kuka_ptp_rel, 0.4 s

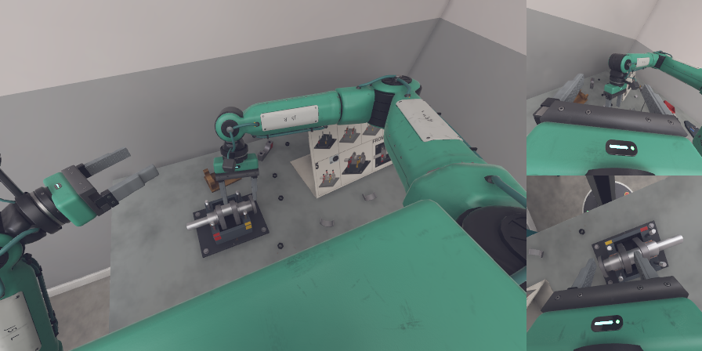R joints 77 34 -92 109 -77 85 -96, 431 -80 155, -43 12 -90, 20 98 3, 72. L joints 11 22 -3 144 -110 66 1, 444 99 377, 47 -88 -12, -83 -48 28, 110. Torso joints 783. Base. Head -22 54. Camera 124 -25 684, 54 -22 -81, -37 -93 0

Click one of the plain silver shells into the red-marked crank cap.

R: PTP_REL {A1 0.40, A2 21.01, A3 2.43, A4 8.98, A5 3.42, A6 -7.04, A7 7.52}
L: PTP_REL {A1 0.00, A2 0.03, A3 0.09, A4 -0.10, A5 0.14, A6 -0.02, A7 -0.08}
